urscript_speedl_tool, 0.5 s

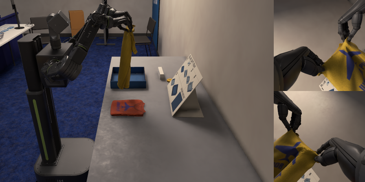R -45 311 1340, 60 75 28, 67 -67 33, 1, tips 13 34 104, 18 49 107, 0 46 106, -11 38 102, -23 41 92. L -46 311 1483, 61 74 -28, -68 67 30, 0, tips 12 -31 104, 19 -43 106, 4 -43 107, -11 -38 102, -23 -40 92. Base. Camera 808, 0 46 89, 100 -1 0

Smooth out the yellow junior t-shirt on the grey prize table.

speedl(in_tool([0.001, 0.000, 0.000, 0.00, 0.00, 0.00]), a=5) # right
rq_move(255) # right
set_thumb([0.000, 0.000, 0.000]) # right
set_index([0.000, 0.000, 0.000]) # right
set_middle([0.000, 0.000, 0.000]) # right
set_ring([0.000, 0.000, 0.000]) # right
set_little([0.000, 0.000, 0.000]) # right
speedl(in_tool([-0.001, 0.001, -0.001, 0.00, 0.00, 0.00]), a=5) # left
rq_move(255) # left
set_thumb([0.000, 0.000, 0.000]) # left
set_index([0.000, 0.000, 0.000]) # left
set_middle([0.000, 0.000, 0.000]) # left
set_ring([0.000, 0.000, 0.000]) # left
set_little([0.000, 0.000, 0.000]) # left
set_base([-0.091, 0.273, -0.004])
